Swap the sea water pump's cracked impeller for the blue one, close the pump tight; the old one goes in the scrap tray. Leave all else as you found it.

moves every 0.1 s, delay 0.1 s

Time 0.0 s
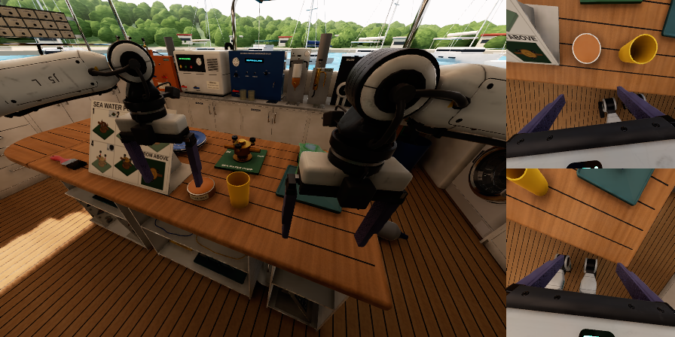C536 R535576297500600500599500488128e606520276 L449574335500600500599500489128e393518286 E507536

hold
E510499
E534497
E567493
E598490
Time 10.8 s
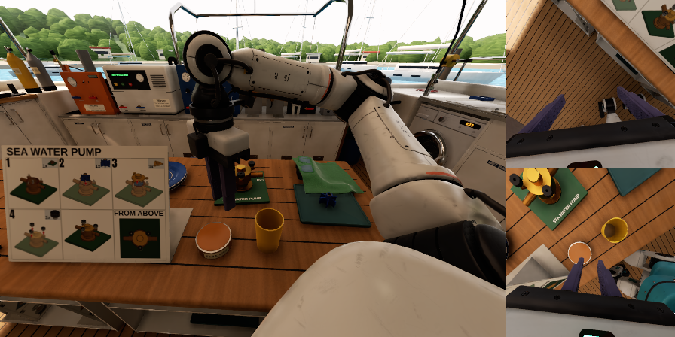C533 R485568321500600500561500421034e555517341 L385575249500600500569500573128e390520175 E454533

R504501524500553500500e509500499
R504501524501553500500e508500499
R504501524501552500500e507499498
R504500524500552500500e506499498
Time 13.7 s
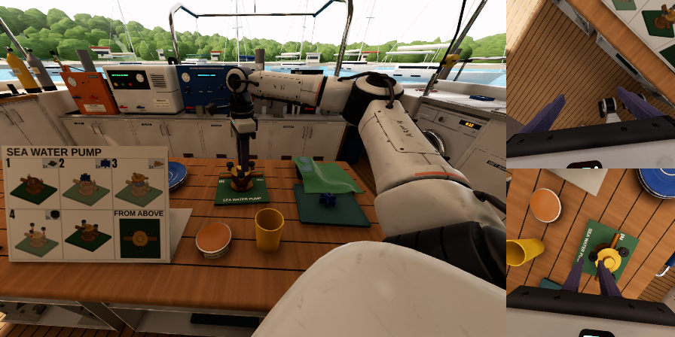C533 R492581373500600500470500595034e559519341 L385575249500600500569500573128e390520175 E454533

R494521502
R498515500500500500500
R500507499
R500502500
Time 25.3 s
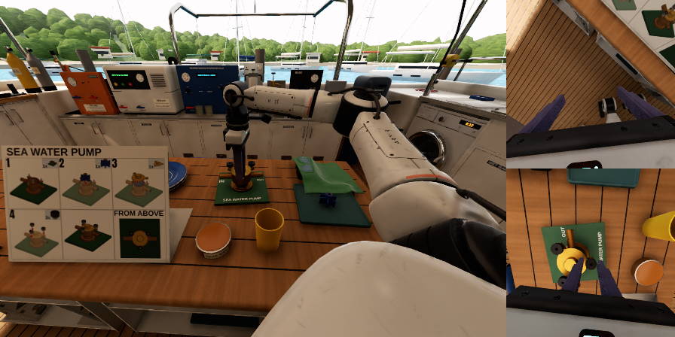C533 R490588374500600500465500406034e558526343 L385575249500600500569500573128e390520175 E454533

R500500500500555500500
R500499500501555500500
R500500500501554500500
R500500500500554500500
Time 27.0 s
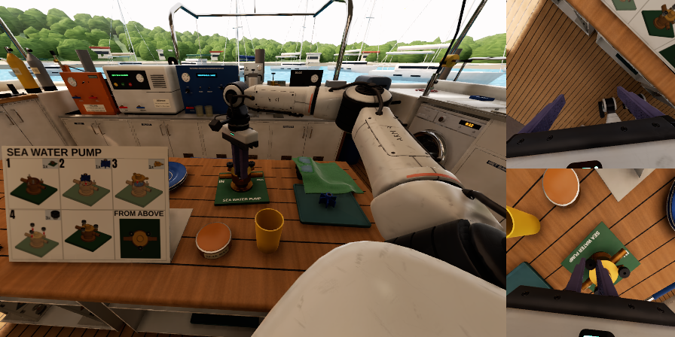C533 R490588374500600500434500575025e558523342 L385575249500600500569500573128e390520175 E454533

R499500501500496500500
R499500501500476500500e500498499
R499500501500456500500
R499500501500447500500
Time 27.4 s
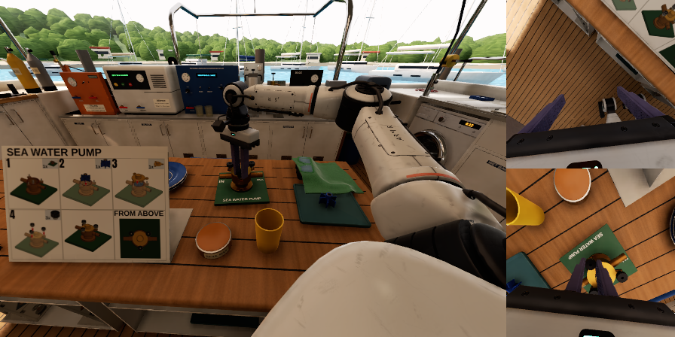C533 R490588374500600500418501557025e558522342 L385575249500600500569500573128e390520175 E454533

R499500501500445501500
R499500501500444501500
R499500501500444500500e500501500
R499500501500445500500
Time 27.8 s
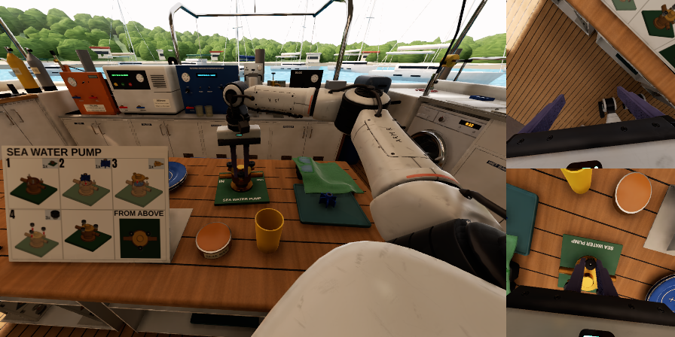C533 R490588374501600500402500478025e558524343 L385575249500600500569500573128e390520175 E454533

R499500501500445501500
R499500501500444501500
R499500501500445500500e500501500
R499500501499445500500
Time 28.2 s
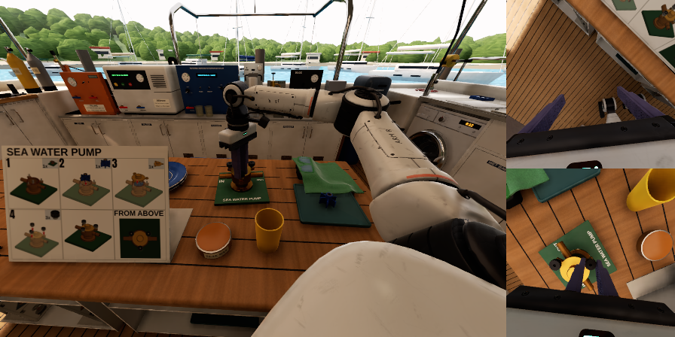C533 R490588374500600500451500413025e558525343 L385575249500600500569500573128e390520175 E454533

R499500501499444500500
R499500501500444501500
R499500501500445501500e502501500
R499500501499445501500
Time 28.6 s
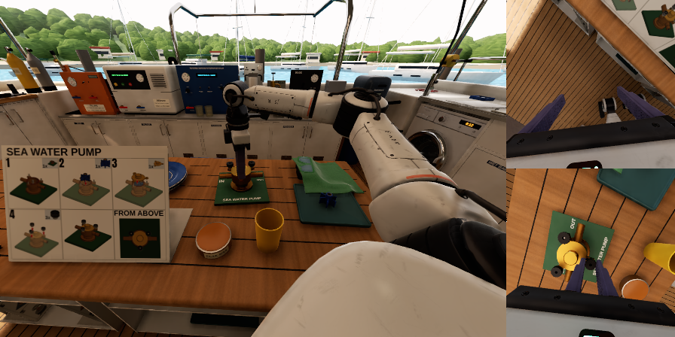C533 R490588374500600500541500409025e558526343 L385575249500600500569500573128e390520175 E454533

R499500501499445500500
R499500501500445500500
R499500501500445500500
R499500501500444500500e500501500
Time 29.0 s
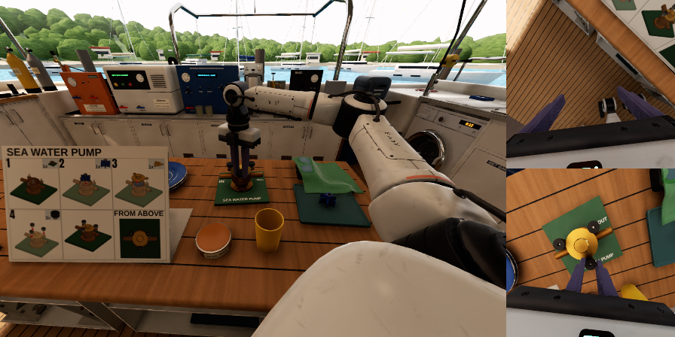C533 R490588374500600500591500460025e558527343 L385575249500600500569500573128e390520175 E454533

R499500501500444500500
R499500501500445500500
R499500501500449500510e499500500
R499500501500468500509
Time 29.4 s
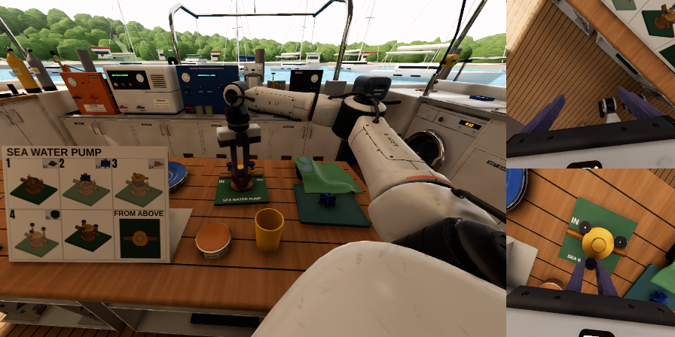C533 R490588374500600500592500540025e558528344 L385575249500600500569500573128e390520175 E454533

R499500501500488500500
hold
R501500500500504500500
R501500500500523500500
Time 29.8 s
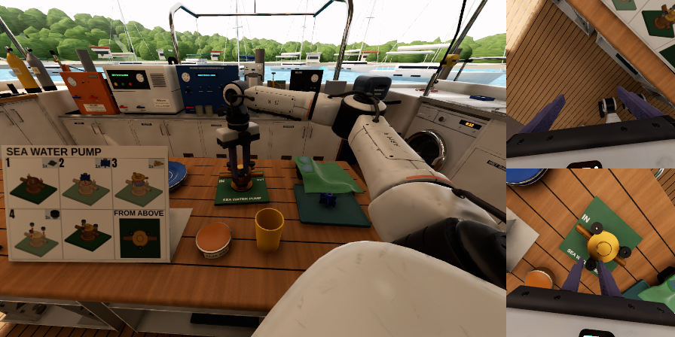C533 R490587374500600500584500555034e558528343 L385575249500600500569500573128e390520175 E454533

R500500500500544500500
R500500500500553500500
R500500500500554500500e501496499
R500500500500555500500
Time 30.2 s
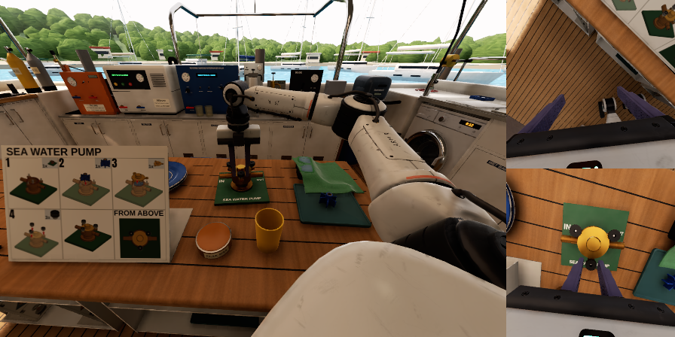C533 R490587374500600500600500495034e558528343 L385575249500600500569500573128e390520175 E454533

R500500500500555500500
R500500500500555500500
R500500500500555500500e500496499
R500500500500555500500
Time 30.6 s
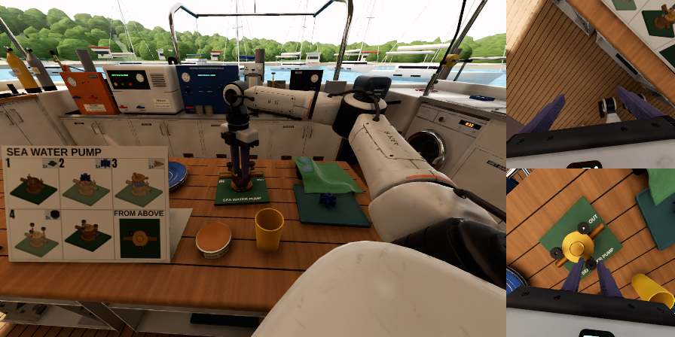C533 R490588374501600500563500422034e558527343 L385575249500600500569500573128e390520175 E454533

R499500500500555501500
R500500500500554500500
R500500500500554500500
R500500500500555500500e501496499
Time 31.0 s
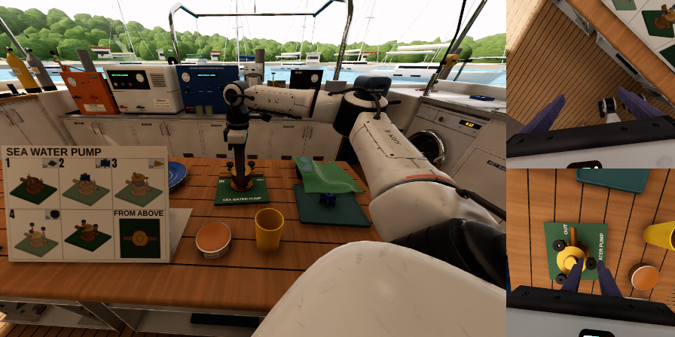C533 R490587374500600499485500401034e558526343 L385575249500600500569500573128e390520175 E454533

R500500500500555500500
R500500500500555500500
R500500500500555500500
R500500500500555500500e500495499
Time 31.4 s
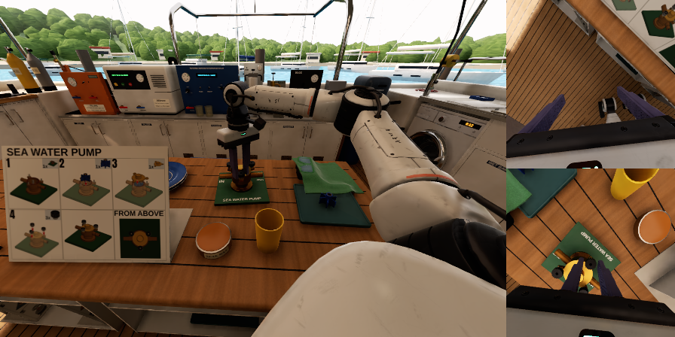C533 R490588374500600499416500445034e558525343 L385575249500600500569500573128e390520175 E454533

R500500500500554499500
R500500500500554499500
R500500500500555500500
R500500500501555500500
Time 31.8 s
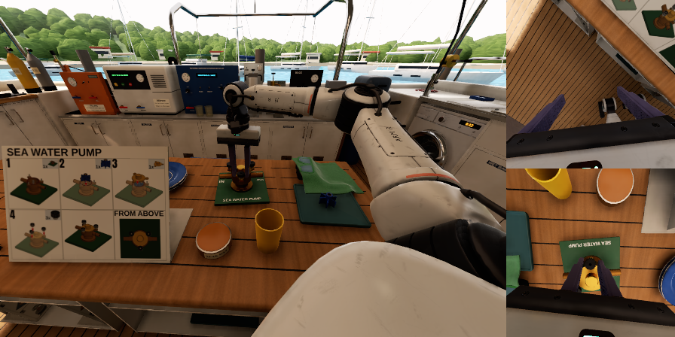C533 R490588374500600499403500525034e558523343 L385575249500600500569500573128e390520175 E454533

R500500500500555500500e499495499
R500500500500555500500
R500499500500551500500
R500500500500531500500
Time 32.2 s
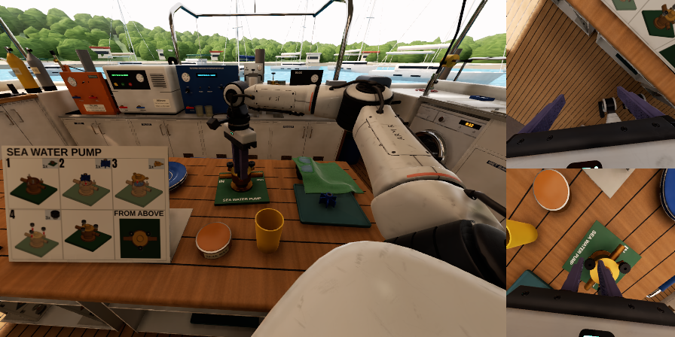C533 R490588374500600500453500588034e558522342 L385575249500600500569500573128e390520175 E454533

R500500500500511500500
hold
R500500500500499500466
hold
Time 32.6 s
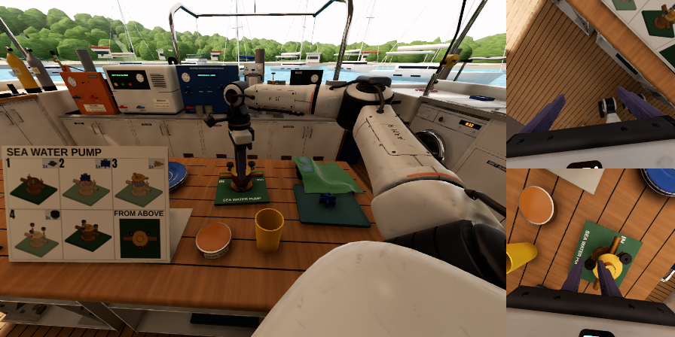C533 R490588374500600500470500595034e558522342 L385575249500600500569500573128e390520175 E454533

hold
hold
hold
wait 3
R500500501500477500500
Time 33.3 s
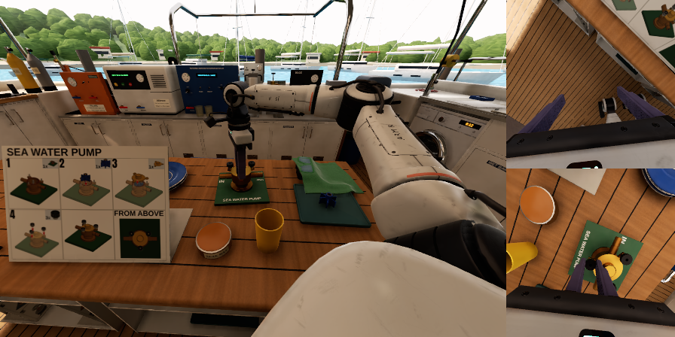C533 R490588374500600500470500595025e558522342 L385575249500600500569500573128e390520175 E454533

R500500501500454500500
R500499501500446500500e499500500
R500499501500445500500
R500499502500444500500
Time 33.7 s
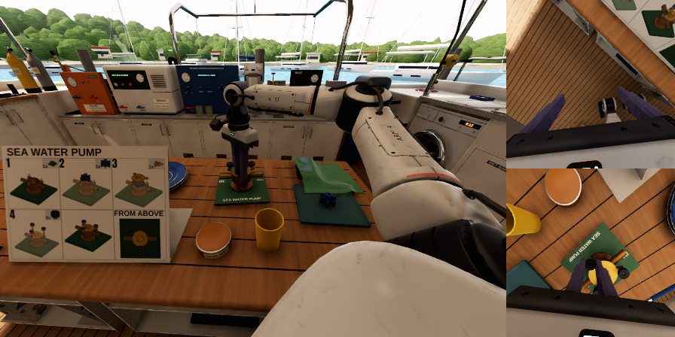C533 R490588373500600500419500558025e558522342 L385575249500600500569500573128e390520175 E454533

R500499502500444500500
R499499502500445500500
R499499502500445500500e499500500
R499499502500444501500
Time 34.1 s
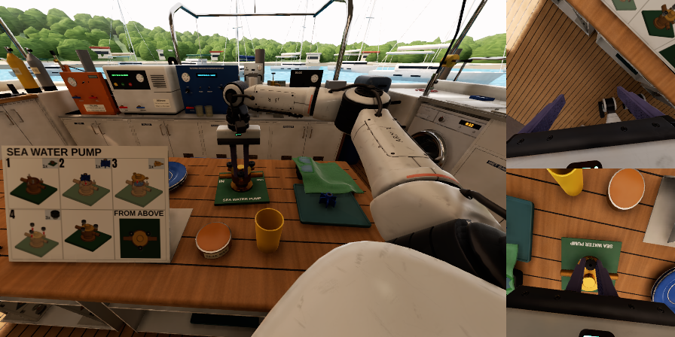C533 R490588373501600499402500478025e558524343 L385575249500600500569500573128e390520175 E454533

R499498502500444501500
R499498502500445501500
R499498502500445501500
R499498501500444501500e501500500
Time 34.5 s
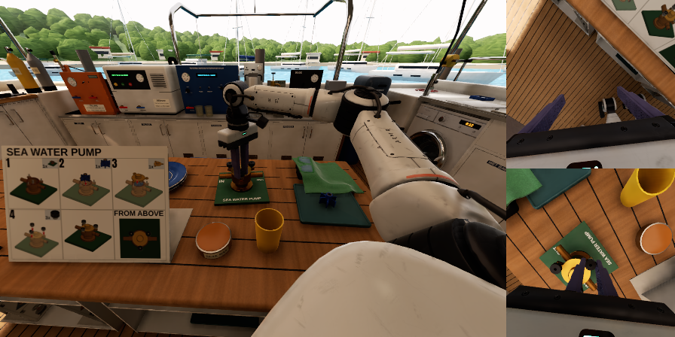C533 R490588373501600500442500419025e558525343 L385575249500600500569500573128e390520175 E454533

R499498501500444501500
R499498501500445501500
R499498501499445501500
R499497501499444501500
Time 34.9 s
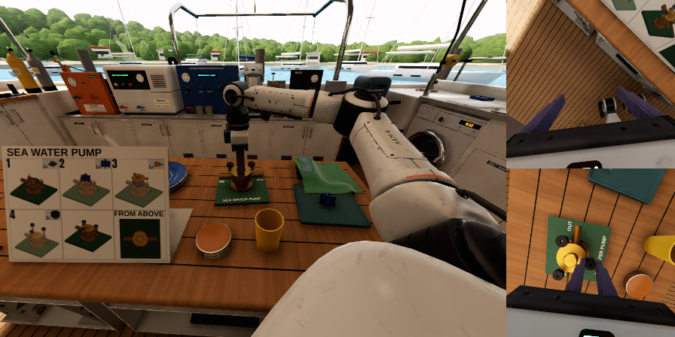C533 R490588374501600500521500402025e558526343 L385575249500600500569500573128e390520175 E454533

R499497501499444501500e499499500
R499497501500445500500
R499497501500445500500
R499497501500444500500
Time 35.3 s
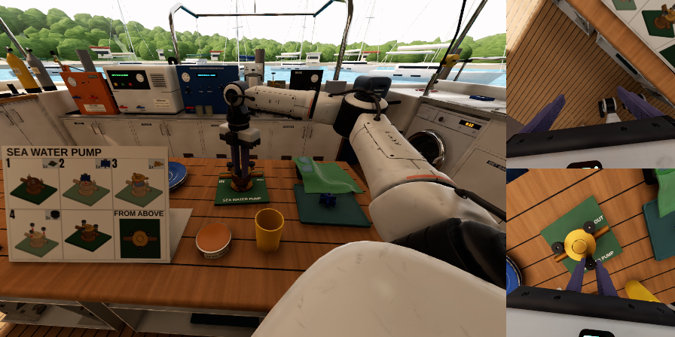C533 R490588374500600500587500450025e558527343 L385575249500600500569500573128e390520175 E454533

R499497501500444500500
R499497500500445500500e499500500
R499496500500449500500
R499496501500468500500
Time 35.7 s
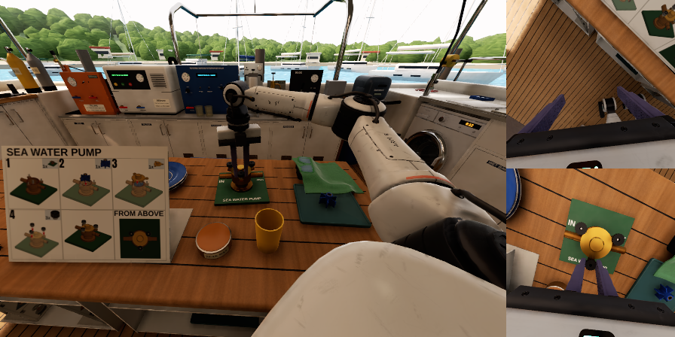C533 R490587374500600500595500531025e558528343 L385575249500600500569500573128e390520175 E454533

R500500501500489500500
hold
hold
R500498500
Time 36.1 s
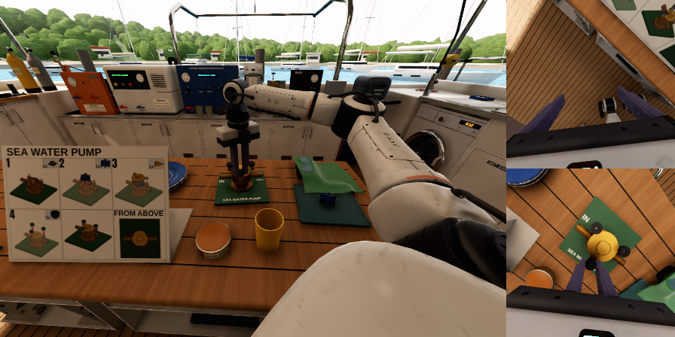C533 R490586374500600500582500557025e558528344 L385575249500600500569500573128e390520175 E454533

R500494500
R500490500
R501488499500502500500
R506487495500512500500
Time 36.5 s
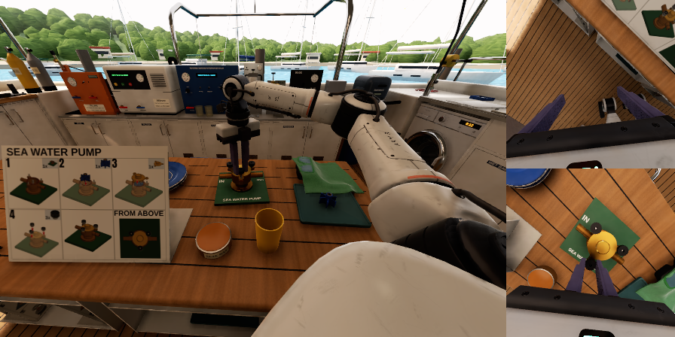C533 R490583374500600500583500556025e558527343 L385575249500600500569500573128e390520175 E454533

R512488491500525500500
R517492487500538500500e520496495
R519499484499547500500
R519507484499550500500
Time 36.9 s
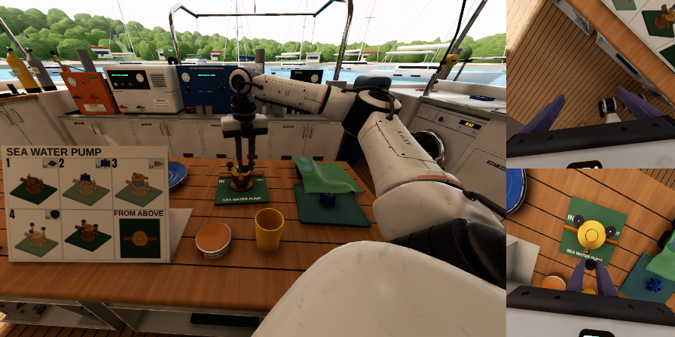C533 R496579369500600501599500515025e563526342 L385575249500600500569500573128e390520175 E454533

R516515487499550500500
R510522492499551500500
R505526496499551500500e509506498
R502527499500551500500e505504499
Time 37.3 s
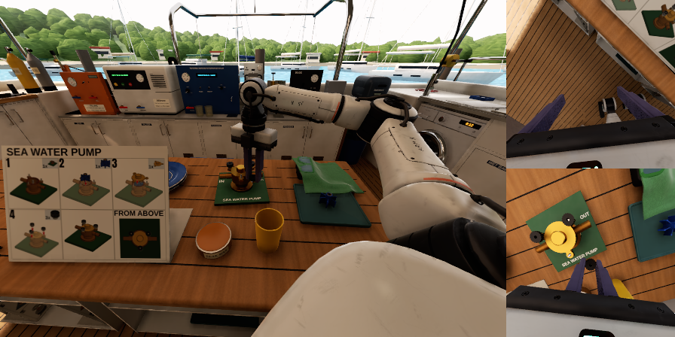C533 R502588364500600500575500434025e572529340 L385575249500600500569500573128e390520175 E454533

R500527500500551500500
R500528500500548500500
R500528500500542500500
R500524500500526500500
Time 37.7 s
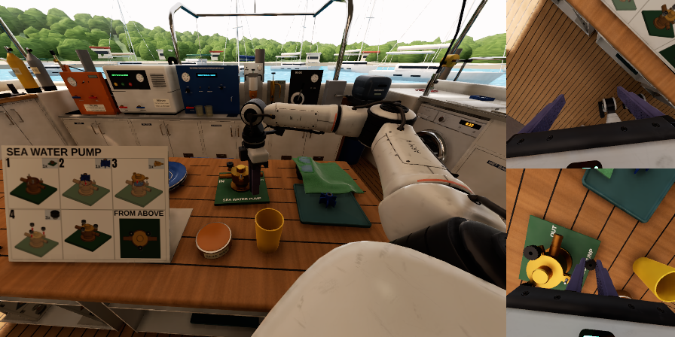C533 R502599364500600500521499402025e573532340 L385575249500600500569500573128e390520175 E454533

R500519500500510500500
R500512500
R500506500501500500510
hold
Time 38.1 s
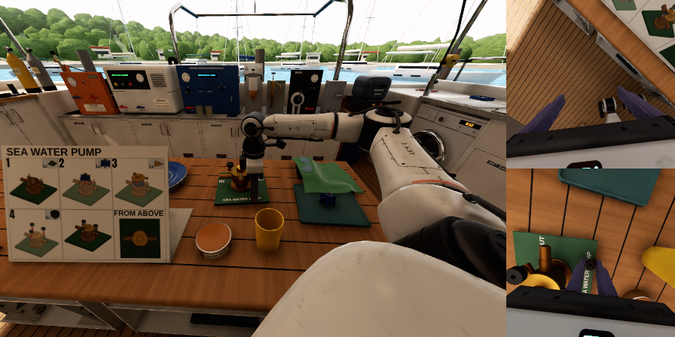C533 R502606364500600500504500400025e573534341 L385575249500600500569500573128e390520175 E454533

hold
hold
hold
hold
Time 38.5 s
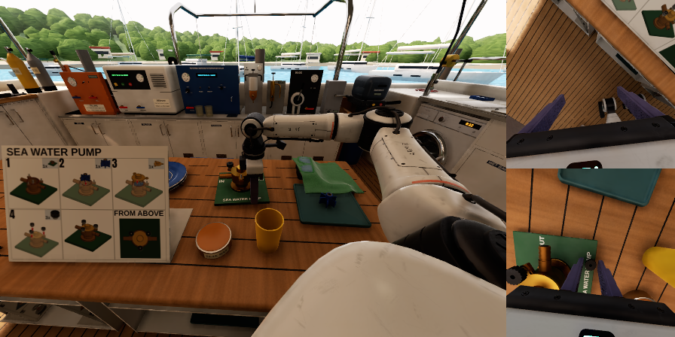C533 R502607364501600500504500400035e573534341 L385575249500600500569500573128e390520175 E454533

hold
hold
R500491500
R500482500500503500500
R500475500500519501500e500492499
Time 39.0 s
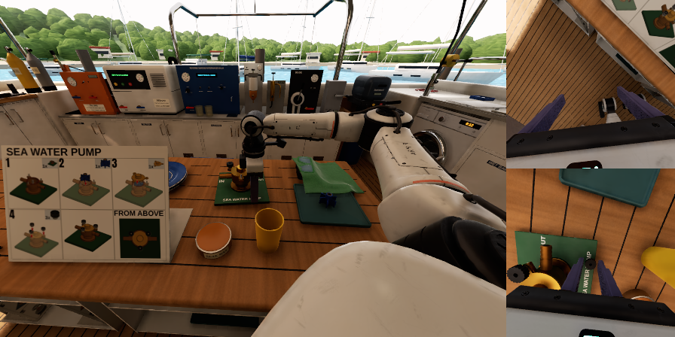C533 R502603364500600500503500400035e573533341 L385575249500600500569500573128e390520175 E454533

R500471500500535500500e499490499
R500470500500546500500e498489499
R499471501500551500500e497489499
R497472503499553500500
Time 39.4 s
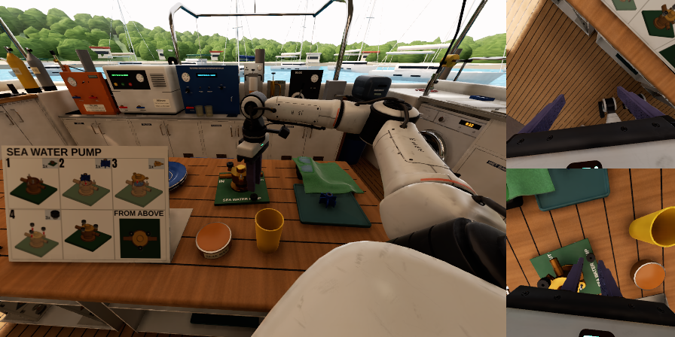C533 R502591365500600500450500413035e573530340 L385575249500600500569500573128e390520175 E454533

R494474507500554500500
R490480512500554499500
R486485516500553499500
R482492519500553500500e477488503
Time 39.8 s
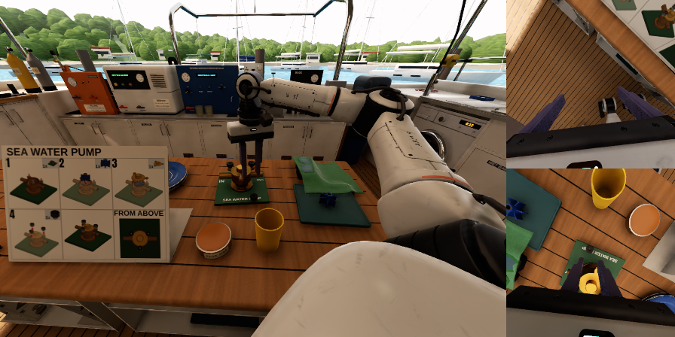C533 R497580369500600500401500487035e566524341 L385575249500600500569500573128e390520175 E454533

R481497521500553500500e474489503
R481499522501553500500e475492502
R481500521501554500500
R481500521501554500500
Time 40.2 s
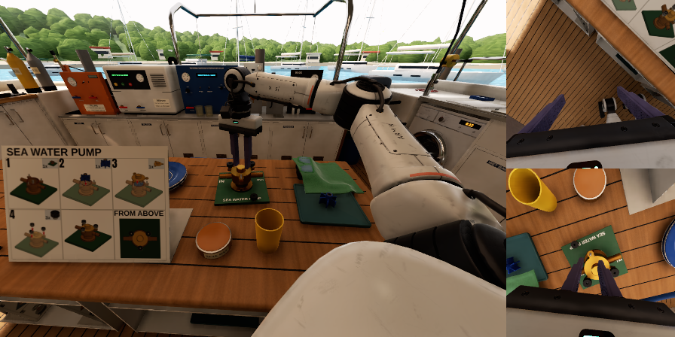C533 R490579377500600499417500555035e557521342 L385575249500600500569500573128e390520175 E454533

R481501522501553500500
R481501522501551500500
R482501521500546500500
R486504516500529500500
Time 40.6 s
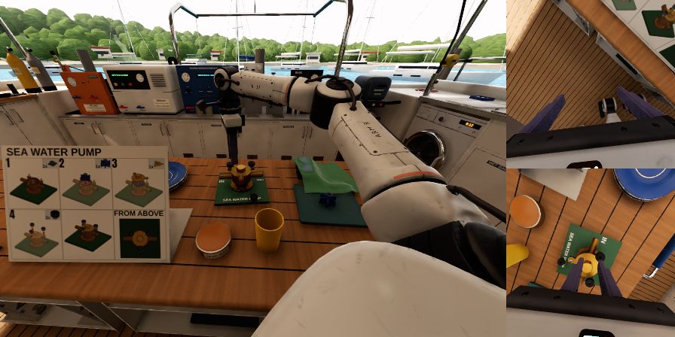C533 R482580387500600499481501598035e543520342 L385575249500600500569500573128e390520175 E454533

R491508511501512500500
R496508506
R499505502501501500500
hold
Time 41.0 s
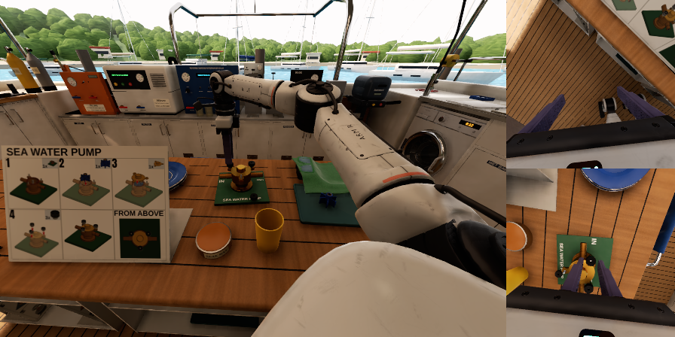C533 R478582391500600499500501600035e534522342 L385575249500600500569500573128e390520175 E454533

hold
hold
R499505501
R499511501
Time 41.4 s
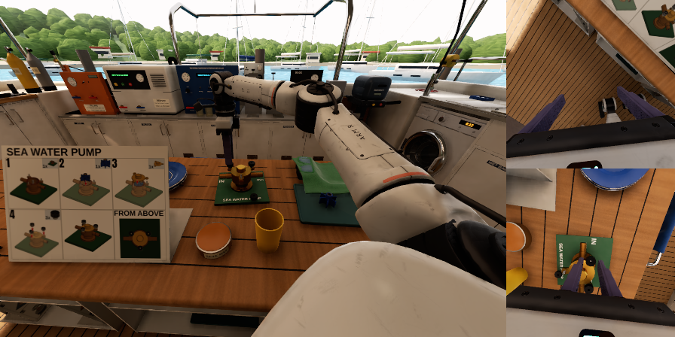C533 R478583391500600500500500600035e535522342 L385575249500600500569500573128e390520175 E454533

R500513500
R501511500
R500506500
hold
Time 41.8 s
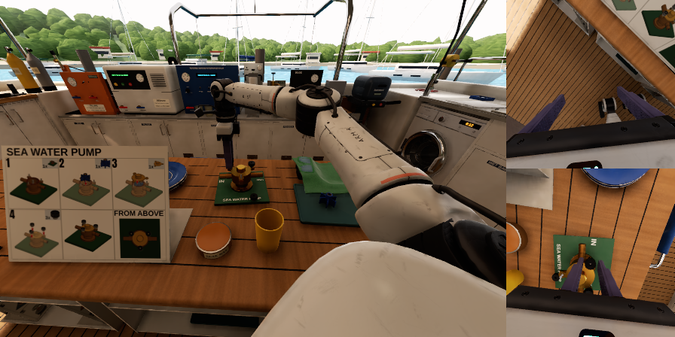C533 R478588391500600500500500600035e535524343 L385575249500600500569500573128e390520175 E454533

hold
R500500500500500500465
hold
hold
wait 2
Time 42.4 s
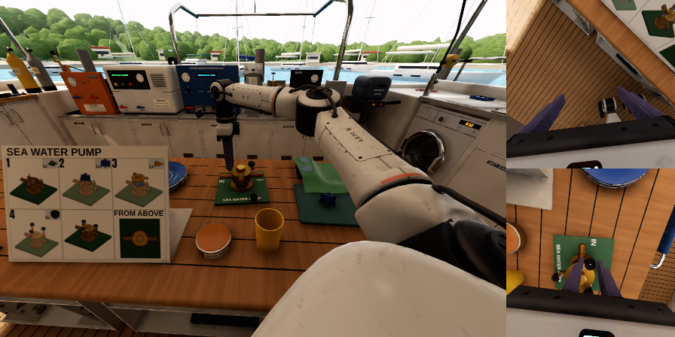C533 R478588391500600500500500600025e535524343 L385575249500600500569500573128e390520175 E454533

hold
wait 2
R500500500500476500500
R500500500500453500500
R500500500500446500500
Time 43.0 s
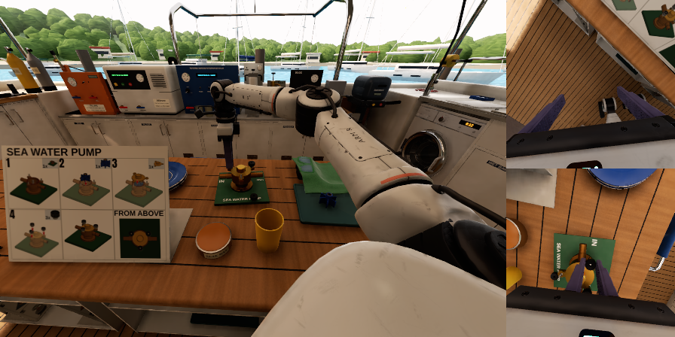C533 R478588391500600500486500599025e535525343 L385575249500600500569500573128e390520175 E454533

R500500501500446500500e501499499
R500500501500445500500
R500500501500445500500
R500500501500445500500
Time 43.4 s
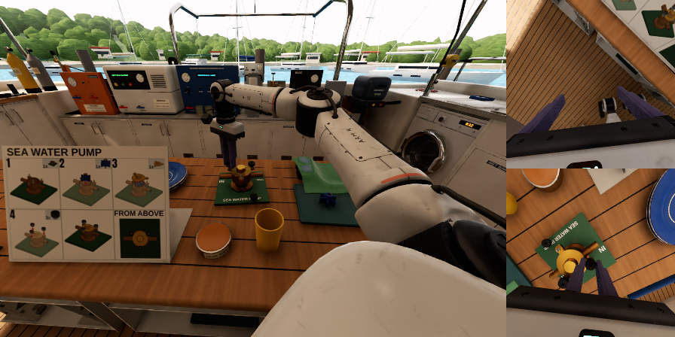C532 R478588391500600500417500556025e535525343 L385575249500600500569500573128e390520175 E454533

R500500501500445500500
R499500501500446500500
R499500501500446500500
R499500501500445500500
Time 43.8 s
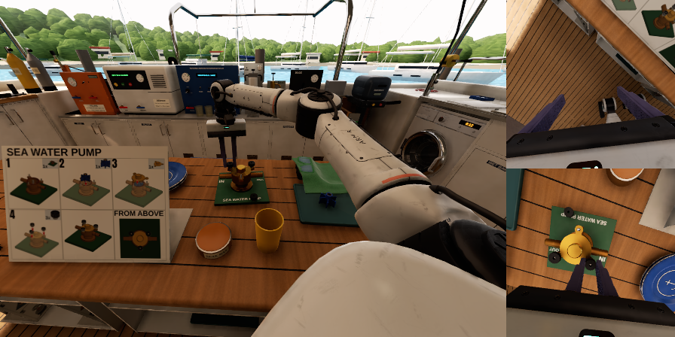C533 R478588391500600500403500477025e536526343 L385575249500600500569500573128e390520175 E454533

R499500501500445500500
R499500501500445500500
R499500501500445500500
R499500501500445500500e498499500
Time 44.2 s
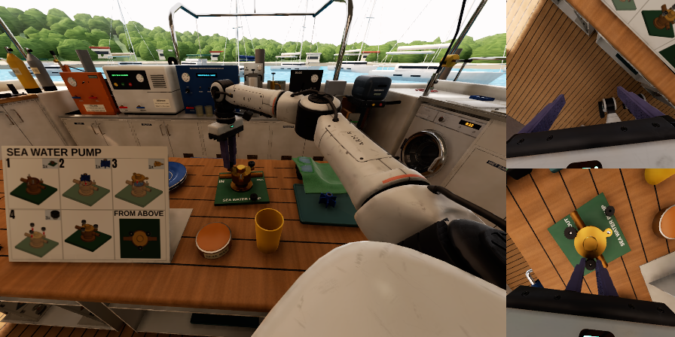C533 R478588391500600500462500408025e536528343 L385575249500600500569500573128e390520175 E454533

R499500501500445500500
R499500500500445500500
R499500500500446500500
R499500500500446500500
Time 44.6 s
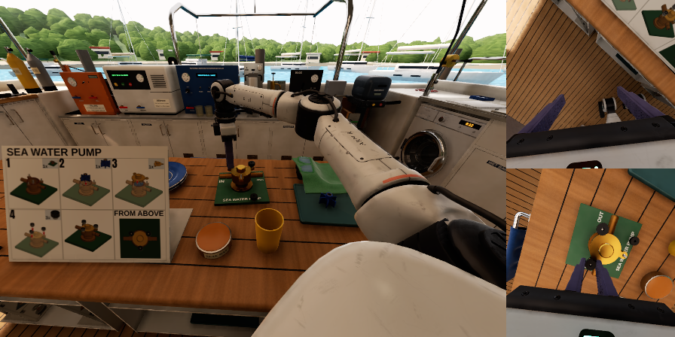C533 R478588391500600500534500406025e536527343 L385575249500600500569500573128e390520175 E454533

R499500500500445500500
R499500500500445500500
R499500500500445500500
R499500500500445500500
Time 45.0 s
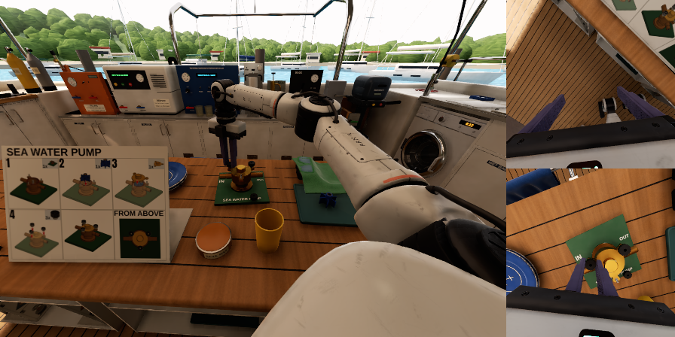C533 R478588391500600500592500461025e536528344 L385575249500600500569500573128e390520175 E454533

R499500500500449500510
R499500500500468500509
hold
hold
